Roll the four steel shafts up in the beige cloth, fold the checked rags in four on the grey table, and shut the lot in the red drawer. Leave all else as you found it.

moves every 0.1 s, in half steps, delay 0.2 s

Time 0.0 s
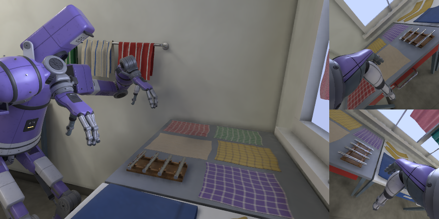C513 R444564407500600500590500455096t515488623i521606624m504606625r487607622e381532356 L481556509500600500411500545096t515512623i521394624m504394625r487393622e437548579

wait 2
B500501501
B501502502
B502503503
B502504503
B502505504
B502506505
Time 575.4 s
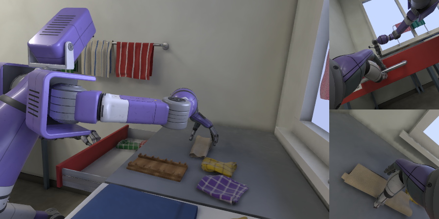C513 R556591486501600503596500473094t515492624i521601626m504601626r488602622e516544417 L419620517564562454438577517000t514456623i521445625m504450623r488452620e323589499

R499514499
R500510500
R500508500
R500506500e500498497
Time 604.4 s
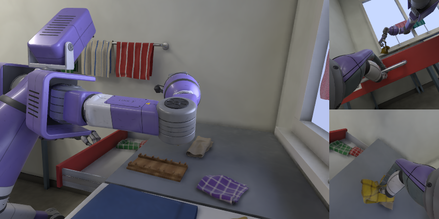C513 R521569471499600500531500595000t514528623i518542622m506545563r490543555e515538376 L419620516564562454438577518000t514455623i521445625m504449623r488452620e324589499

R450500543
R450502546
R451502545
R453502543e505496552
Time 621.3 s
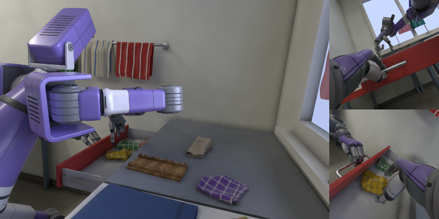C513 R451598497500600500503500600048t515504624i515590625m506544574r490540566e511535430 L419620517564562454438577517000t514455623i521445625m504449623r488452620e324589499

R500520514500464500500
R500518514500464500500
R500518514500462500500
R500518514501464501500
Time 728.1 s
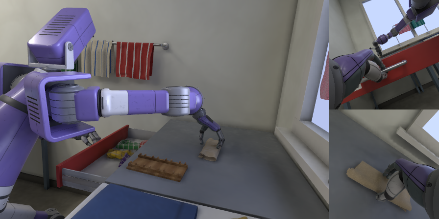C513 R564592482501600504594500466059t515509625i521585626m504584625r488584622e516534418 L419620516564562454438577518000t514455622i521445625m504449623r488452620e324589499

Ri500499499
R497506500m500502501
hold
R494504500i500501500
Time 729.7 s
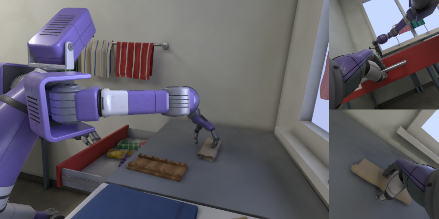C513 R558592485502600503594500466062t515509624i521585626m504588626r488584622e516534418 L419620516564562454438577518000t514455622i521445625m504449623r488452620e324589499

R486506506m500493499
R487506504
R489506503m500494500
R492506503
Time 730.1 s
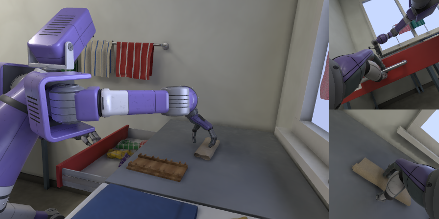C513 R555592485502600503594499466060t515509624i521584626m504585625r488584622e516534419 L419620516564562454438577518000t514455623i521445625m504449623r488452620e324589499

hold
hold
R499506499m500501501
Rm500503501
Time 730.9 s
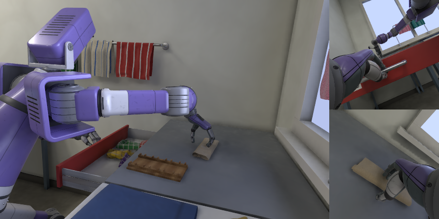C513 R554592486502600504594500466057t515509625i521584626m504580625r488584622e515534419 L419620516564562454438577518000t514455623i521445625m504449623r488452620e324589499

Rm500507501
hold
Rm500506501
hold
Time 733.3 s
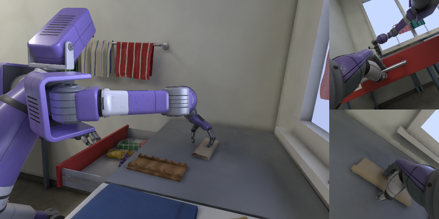C513 R555592486501600503594500466059t515509625i521584626m504582625r488584622e515534419 L419620517564562454438577517000t514455623i522445625m504449623r488452620e324589499

Rm500500501
hold
hold
hold
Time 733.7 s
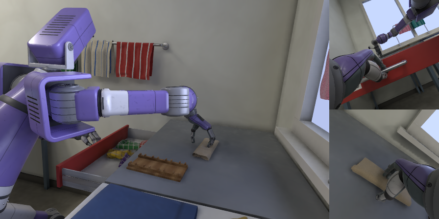C513 R554592486501600503594500466059t515509625i521584626m504583625r488584622e515534419 L419620517564562454438577517000t514455623i522445625m504449623r488452620e324589499

R497504500
R496504501m501500500 Lt501485493
R493504502
R493504502
R492504503m500499500
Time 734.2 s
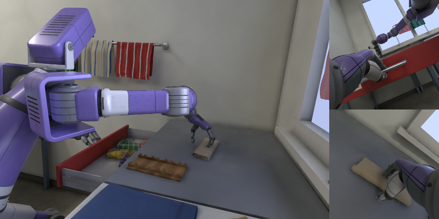C513 R554592486501600503594500466060t515509625i521584626m504585625r488584622e515534419 L419620517564562454438577517000t514455623i522445625m504449623r488452620e324589499

R489504503
R486504506
R486506506m499497501
R485506505m499496501e499494504
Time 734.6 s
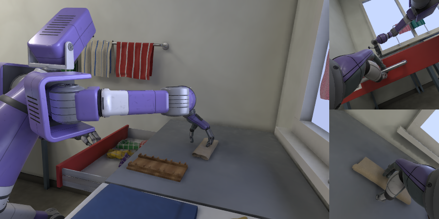C513 R552592486502600503594500466061t515509625i521584626m505586625r488584622e515534419 L419620516564562454438577517000t514455623i522445625m504449623r488452620e324589499

R485508505
R485508505m500496501
R487502504m500499500
R485500505
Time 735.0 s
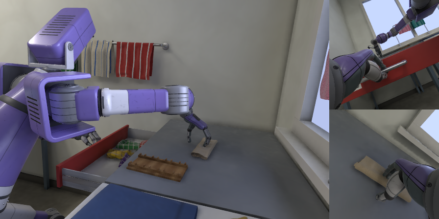C513 R550593488501600503594500466059t515509625i521584626m504584626r488584622e515534420 L419620517564562454438577517000t514455622i522445625m504449623r488452620e324589499

R486502503
R486502503
R487502504
R487504504m500497499
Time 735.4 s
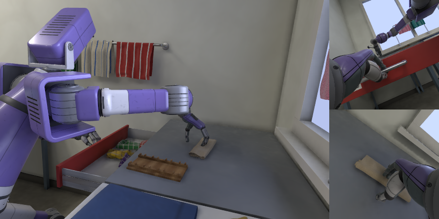C513 R547592488502600503594500466061t515509625i521585626m504585626r488584622e515533420 L419620516564562454438577517000t514455623i522445625m504449623r488452620e324589499

R490504504i500500499
R492504503
hold
hold
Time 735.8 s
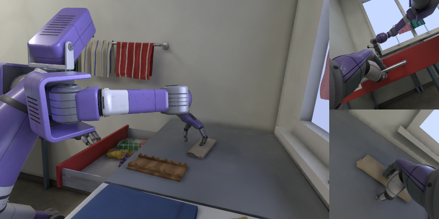C513 R546592489502600503594500466061t515509625i521585625m504586625r488584622e515534421 L419620516564562454438577517000t514455623i522445625m504449623r488452620e324589499

Ri500500501m501495500
hold
hold
Ri500499500 Lt502485493i499509496
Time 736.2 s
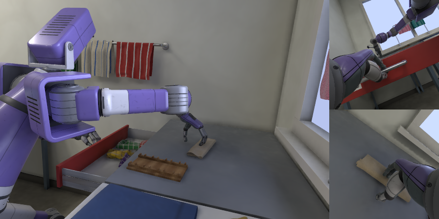C513 R546592489502600503594500466061t515509625i521585625m504586625r488584622e515534421 L419620516564562454438577517000t514455623i522445625m504449623r488452620e324589499

Rm500495501
hold
Rm500495501
hold
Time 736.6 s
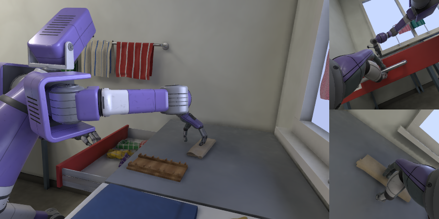C513 R546592489502600503594500466060t515509625i521584625m504585625r488584622e515533421 L419620516564562454438577517000t514455622i521445625m504449623r488452620e324589499

Rm500494500
R496504501
R496502501
R496498501
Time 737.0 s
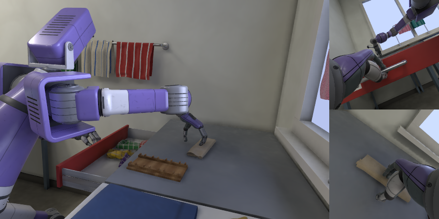C513 R546592489502600503594499466060t515509625i521584625m504585625r488584622e515533421 L419620516564562454438577518000t514455622i521445625m504449623r488452620e324589499

R499494501
R499492501
R500492500m499500500
Rm500504500
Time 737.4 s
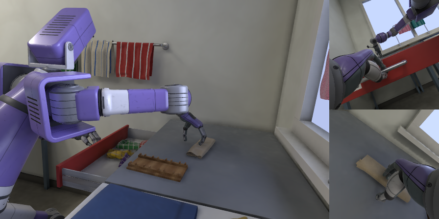C513 R545591489501600503594500466057t515509625i521584625m504580625r488584622e515533421 L419620516564562454438577517000t514455622i521445625m504449623r488452620e324589499

hold
Rm500503500
Rm500502500
Rm500499500
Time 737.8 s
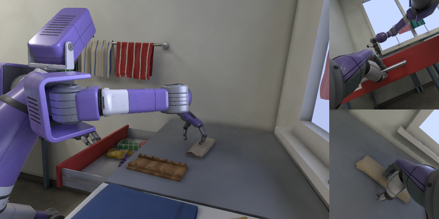C513 R545591489501600504594500466059t515509625i521584625m504584625r488584622e515533421 L419620516564562454438577517000t514455622i521445625m504449623r488452620e324589499

Rt500506500i500494500m500493500r500494500
R501500499499502499500t500511500i500488500m500488500r500488500
R504500499497504497500t500512500i500488500r500489500
R506500497499504496500t500504500i500495500r500495500
R508500497499506496500t500503500i500497500m500498500r500497500
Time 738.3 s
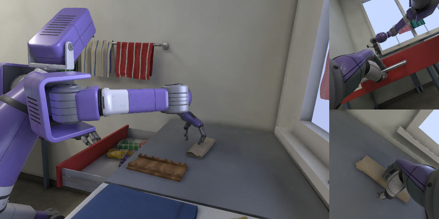C513 R546591489502600503594499465040t515519625i521574626m504573626r488574622e515533422 L419620516564562454438577517000t514455622i521445625m504449623r488452620e324589499

R508500497499506496500i500498500
R507500498499506496500t500507498i500494499m500497499r500499500
R508500497499506496500t500502500i500499500m500499500
R506500497497506497500i500502500
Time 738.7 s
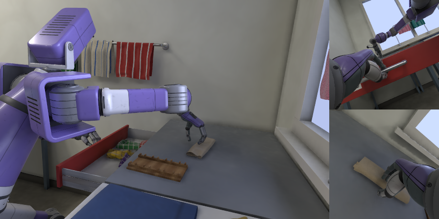C513 R547591488505600501592496461033t515522624i521570625m504571625r488572622e514533423 L419620517564562454438577517000t514455622i521445625m504449623r488452620e324589499

R504500499497504497500m500501500
R501500499499502499500m500501500
hold
R501500499
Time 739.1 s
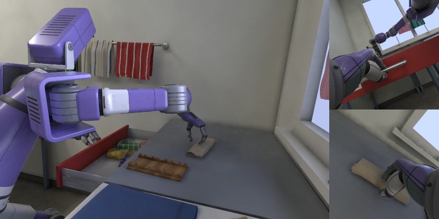C513 R549591488506600500591494458033t515523625i521572625m504571625r488572622e514533424 L419620516564562454438577517000t514455622i521445625m504449623r488452620e324589499

hold
R500500500
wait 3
R500500500
R500502500
R500506500
R499506499
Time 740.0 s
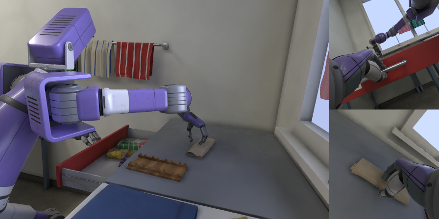C513 R549591488506600500591494458034t515523625i521572625m504571625r488572622e514534424 L419620517564562454438577517000t514455622i521445625m504449623r488452620e324589499

R499506499
R499506499
R499506501
R499506501
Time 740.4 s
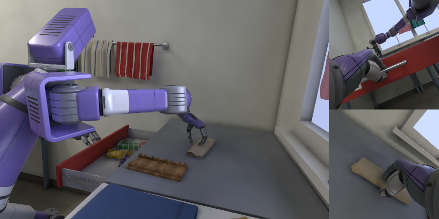C513 R549592488506600500591494458034t515523625i521572625m504571625r488572622e514534424 L419620516564562454438577517000t514455622i521445625m504449623r488452620e324589499

R497508500
R496510501
R496512501
R496514501
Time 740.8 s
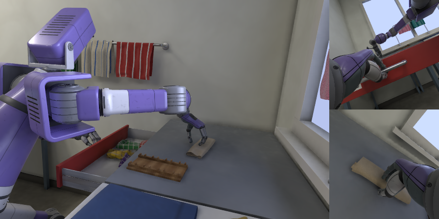C513 R548593488507600500591493458033t515523625i521572625m504571624r488572622e514534425 L419620516564562454438577518000t514455622i521445625m504449623r488452620e324589499

R494516500m500501502
R493518502
R493518502m500503503
R494520500
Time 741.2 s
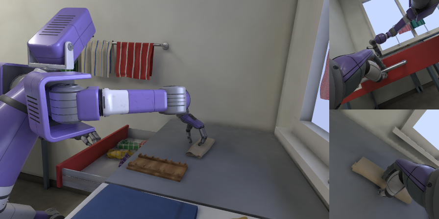C513 R548593489508600500591493458032t515523625i521572625m504568623r488572622e513535425 L419620516564562454438577518000t514455622i521445625m504449623r488452620e324589499

R494522500i500499500m500506504
R494524500m499507504
Rm499508504
Ri500497501m499508504
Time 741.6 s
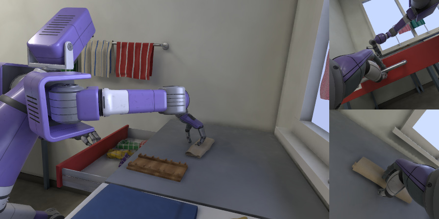C513 R547593489508600500590492458033t515523625i521573625m504568624r488572622e513535425 L419620516564562454438577518000t514455622i521445625m504449623r488452620e324589499

Rm499509504
hold
R497526497i501496500m500509504
Ri501495499m500509503
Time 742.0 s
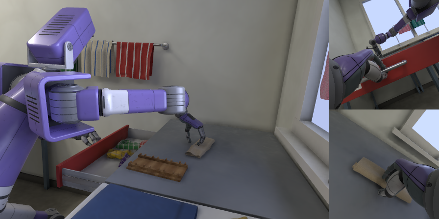C513 R547593489509600500590492458034t515523625i521574626m504569625r488572622e513535426 L419620516564562454438577517000t514455622i521445625m504449623r488452620e324589499

Ri501494499m499510503
Ri500493499m499510503
hold
Ri500492499m499510504
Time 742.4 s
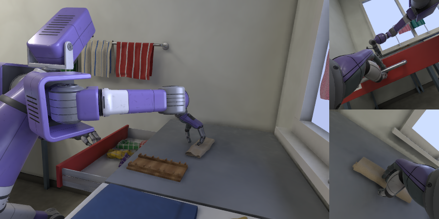C513 R547593489509600500590492458034t515523625i521574626m504570625r488572622e513535426 L419620516564562454438577517000t514455622i521445625m504449623r488452620e324589499

Ri500491499m499511504
hold
Ri500491499m499511503
Ri500490499m499512503
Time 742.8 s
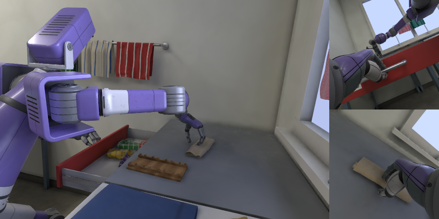C513 R547593489509600500590492458034t515523625i521574626m504570625r488572622e513535426 L419620516564562454438577517000t514455622i521445625m504449623r488452620e324589499

Ri500490498
hold
Ri500490498
Ri500490498m499513503
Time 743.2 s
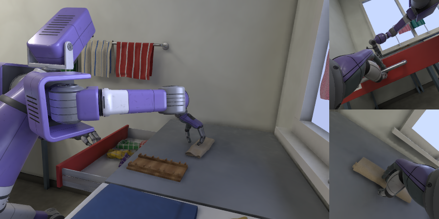C513 R547593489509600500590492458033t515523625i521572625m504570625r488572622e513535426 L419620516564562454438577517000t514455622i521445625m504449623r488452620e324589499

Rm499514503
hold
hold
Ri500491499m499515503
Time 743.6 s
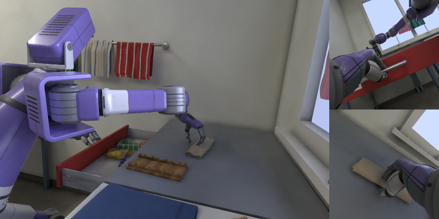C513 R547593489509600500590492458033t515523625i521571625m504570625r488572622e513535426 L419620516564562454438577517000t514455622i521445625m504449623r488452620e324589499

Ri500495500
Ri500505501m500513504
Ri500506501m500511504
Ri500506501m500510505
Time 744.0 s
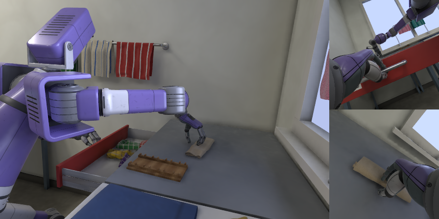C513 R547593489509600499591492458032t515523625i521565624m504574624r488572622e513535426 L419620516564562454438577517000t514455622i521445625m504449623r488452620e324589499

Ri500504501 Lt503485494
Rm500506503
Rm500506502
Ri500499500m500505502
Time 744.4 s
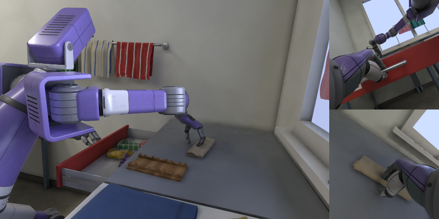C513 R547594489508600499591492458037t515523625i521573626m504575627r488572622e513535426 L419620516564562454438577517000t514455623i521445625m504449623r488452620e324589499

Ri500498500
Rm500504501
Ri499497500m500504501
Rm500503501
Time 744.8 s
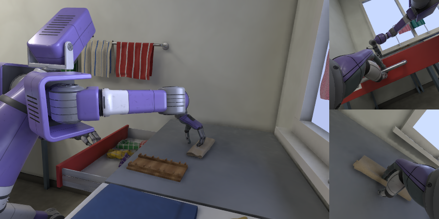C513 R547594489508600499591492458036t515523625i521573626m504574627r488572622e513535426 L419620517564562454438577518000t514455623i521445625m504449623r488452620e324589499

Rm500503501
Ri500497499m500503501
Rm500502501
R499514499i500497499m500502501
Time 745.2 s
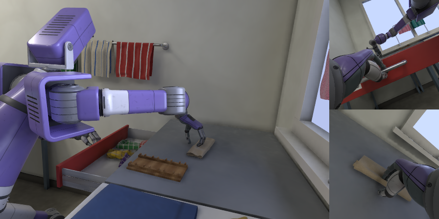C513 R547594489508600500591492458035t515523625i521572626m504573626r488572622e513535426 L419620517564562454438577518000t514455623i521445625m504449623r488452620e324589499

R499512499i500497500
R499508499m500502501
R499504499
R499502499
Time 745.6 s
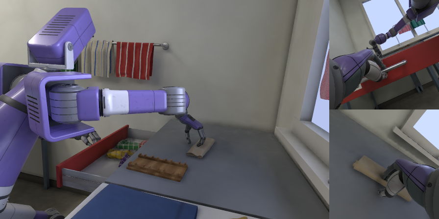C513 R547594489508600499591493458034t515523625i521571625m504573626r488572622e513535426 L419620517564562454438577518000t514455623i521445625m504449623r488452620e324589499

R499498499m500501501
R499498499
R499498499m500500499
Rm500499499
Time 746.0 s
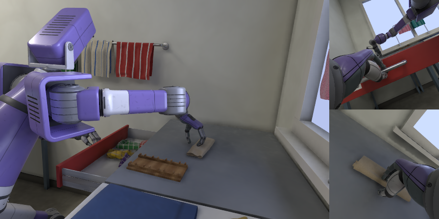C513 R547593489507600500591494458034t515523625i521570625m504574627r488572622e513535425 L419620517564562454438577518000t514455623i521445625m504449623r488452620e324589499

hold
Ri500501501m500498500
hold
Ri500501500
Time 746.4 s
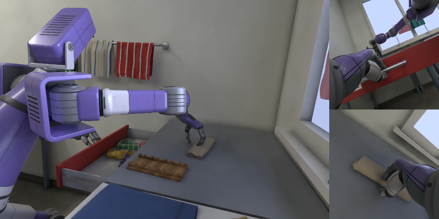C513 R547593489506600500591494458033t515523625i521570625m504572626r488572622e513535425 L419620517564562454438577518000t514455623i521445625m504449623r488452620e324589499

hold
hold
Ri500501500
hold
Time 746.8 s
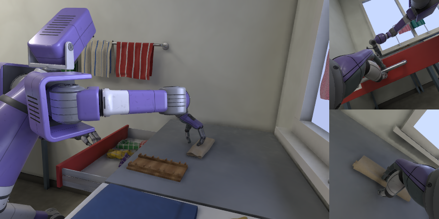C513 R547593489506600500591494458033t515523625i521571625m504571626r488572622e513535425 L419620517564562454438577518000t514455623i521445625m504449623r488452620e324589499

hold
hold
hold
hold
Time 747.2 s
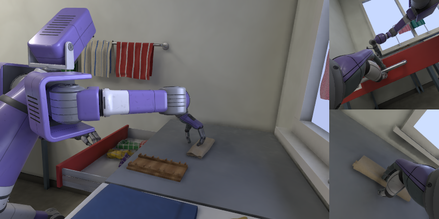C513 R547593489506600500591494458034t515523625i521571625m504571626r488572622e513535425 L419620517564562454438577518000t514455623i521445625m504449623r488452620e324589499

hold
R500502500
R500504500e499492504
R500506500e499494504
R499508501e499500501
